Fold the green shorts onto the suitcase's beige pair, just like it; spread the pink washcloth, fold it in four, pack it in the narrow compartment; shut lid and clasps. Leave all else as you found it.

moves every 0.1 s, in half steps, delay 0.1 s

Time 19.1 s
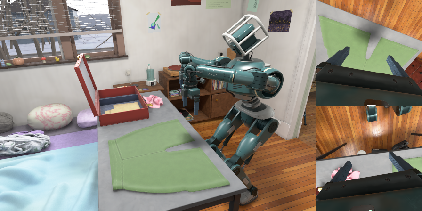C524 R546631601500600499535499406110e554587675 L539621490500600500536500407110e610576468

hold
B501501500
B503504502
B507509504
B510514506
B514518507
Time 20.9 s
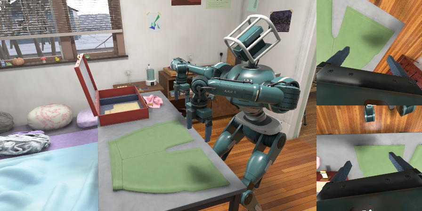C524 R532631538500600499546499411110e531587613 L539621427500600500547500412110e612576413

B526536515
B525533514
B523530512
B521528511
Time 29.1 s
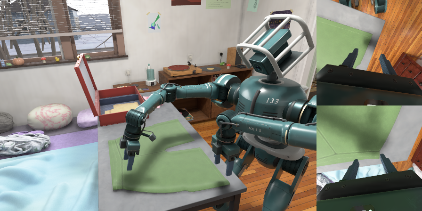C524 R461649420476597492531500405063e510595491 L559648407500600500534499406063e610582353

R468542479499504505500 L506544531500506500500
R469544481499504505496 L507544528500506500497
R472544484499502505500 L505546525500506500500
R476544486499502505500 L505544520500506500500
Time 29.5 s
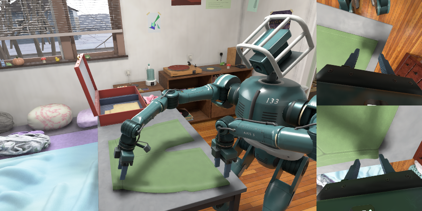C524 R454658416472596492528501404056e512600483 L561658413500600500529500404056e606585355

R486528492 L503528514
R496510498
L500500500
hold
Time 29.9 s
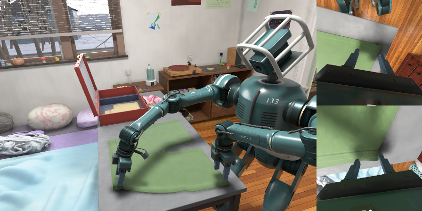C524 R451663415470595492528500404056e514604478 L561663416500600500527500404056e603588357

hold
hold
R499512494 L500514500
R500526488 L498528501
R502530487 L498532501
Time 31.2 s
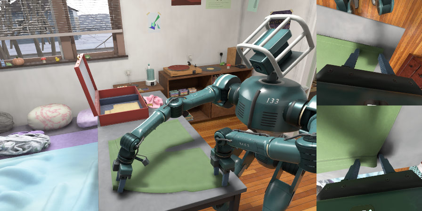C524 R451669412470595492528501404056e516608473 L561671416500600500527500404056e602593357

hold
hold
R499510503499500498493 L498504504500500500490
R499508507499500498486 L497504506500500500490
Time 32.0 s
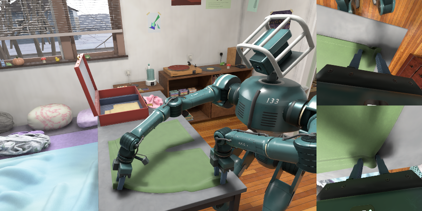C524 R451669414470595492527501404034e515608475 L561671417499600500528500404037e601594358

R498510508 L498504508
R498510508499500498493 L497504506499500498493
R497508511 L498504508
R498510508500500500493 L497504506500500500492
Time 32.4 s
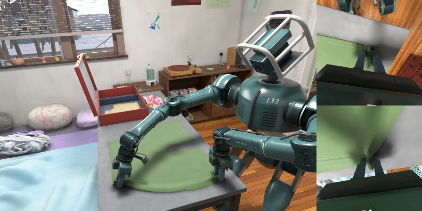C524 R450669416470595492527500404020e515607477 L560671419500600500528500404021e599594359

R497510511500500500500 L498504508
R498510508499498498493 L498504508500500500493
R497510511501500497493 L496504509500500500493
R498510508 L496504509502500499495
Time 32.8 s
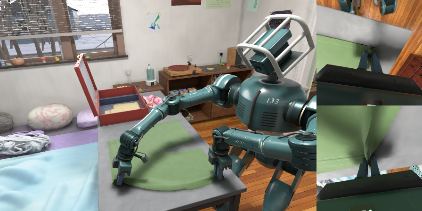C524 R450669417470595491528500404006e514607479 L560671420499600500528500404010e598594360

R498510508 L499504507501500497495
R498510508500500500500 L500504504499500498495
R499510505500500500490
hold
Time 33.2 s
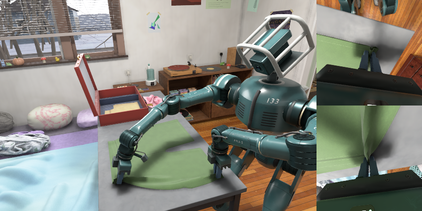C524 R450669418470595491528499404006e513607481 L559671422500600500528500404008e597594361

hold
hold
hold
R499502505 L499492503e499486503
R497496506 L499478505e501480502
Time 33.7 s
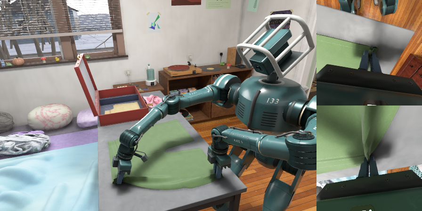C524 R450669418470595491528499404005e513607481 L559671422500600499528499404008e597594361

R497490506 L496468509
R498484504 L496464509
R499480503 L494462510
R499482503 L495460512
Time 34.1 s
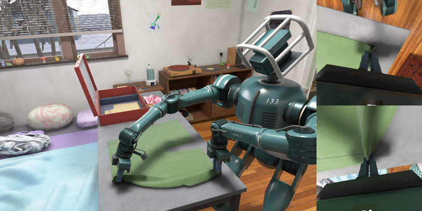C524 R450667419470595491528500404005e513606482 L559664423500600500528500404008e597590362

R498482504 L496458514
R499482505 L496456516
R499482505 L493456520
R499482505 L492452523
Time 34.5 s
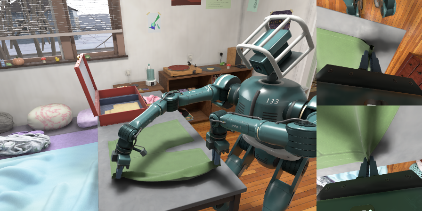C524 R449663420470595491528500404005e512604483 L557655427500600500528500404008e597586364

R497482506 L492450526
R498482508 L491448528e491470524
R498482508 L490446531e490468527
R498482508 L489444534e489470529
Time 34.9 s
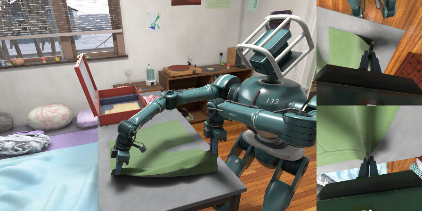C524 R449659421470595491528500404005e512602485 L555644432500600500528500404008e595581368

R496482509 L489442536e488472535
R497482511 L488440539e489470536
R497480511 L487436542
R496482509 L487440542
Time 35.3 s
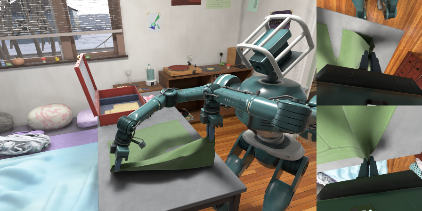C524 R448656423470595491528500404005e511600487 L553633439500600500528500404008e592574376

R497490506 L492462526
hold
R500500500 L500498500
hold
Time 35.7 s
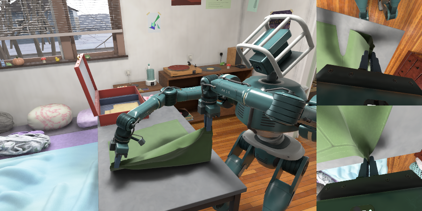C524 R448653425470595491528500404005e511599489 L551624445500600500528500404008e590570381

hold
hold
hold
hold
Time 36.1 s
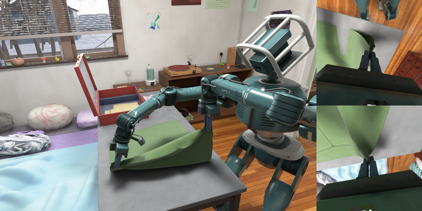C524 R448653425470595491528500404005e511599489 L551624445500600500528500404008e591570381

hold
hold
B499499500
B498495500
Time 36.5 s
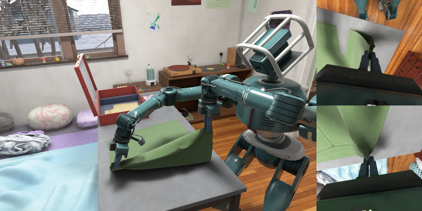C524 R448653425470595491528500404005e511599489 L551624445500600500528500404008e590570381

B496489500
B495484500
B493479500
B491475500
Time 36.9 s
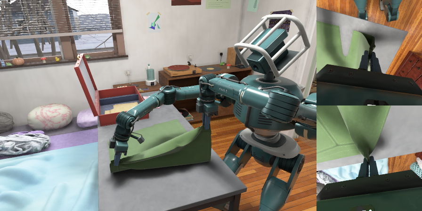C524 R447653429470595491528500404005e509599493 L550624449500600500528500404008e589570385

B489471500
B488468500
B487465500
B487463499
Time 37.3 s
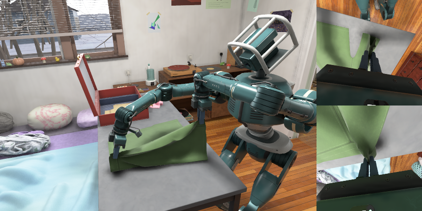C524 R443653441470595491528500404005e506599505 L547624461500600500528500404008e586570397

B487463499
B486463500
B486464500
B487464500
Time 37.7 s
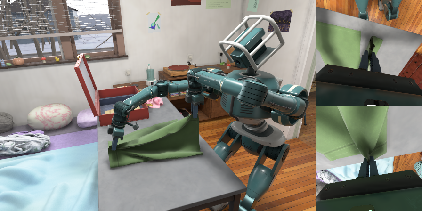C524 R438653459470595491528500404005e501599521 L541624479500600500528500404008e581570414

B489467500
B489470500
B490474500
B492477500
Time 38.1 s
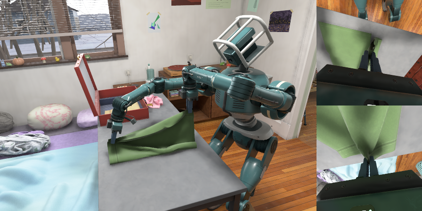C524 R434653474470595491528500404005e497599536 L537624494500600500528500404008e577570428

B494482500
B495487500
B497493500
hold
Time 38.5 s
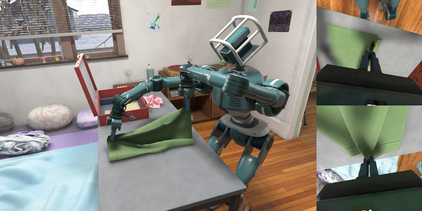C524 R432653481470595491528500404005e495599544 L535624501500600500528500404008e574570437

hold
hold
hold
hold
hold
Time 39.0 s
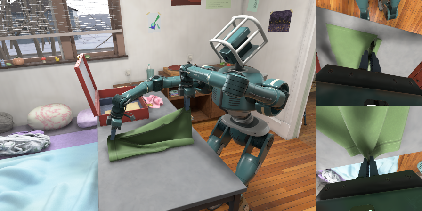C524 R432653481470595491528500404005e494599545 L535624501500600500528500404008e574570437

R502516503 L497518511
R501534506 L492536523
R499542510 L491544528
R500536509 L493542527
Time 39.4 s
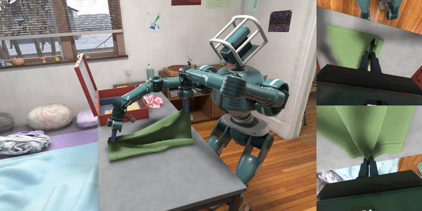C524 R432658482470595491527500404005e494600546 L534629504500600500528500404008e572572439

R500532509 L493536525
R499530510 L493532520
R499524510 L494528517
R500520512 L495522515
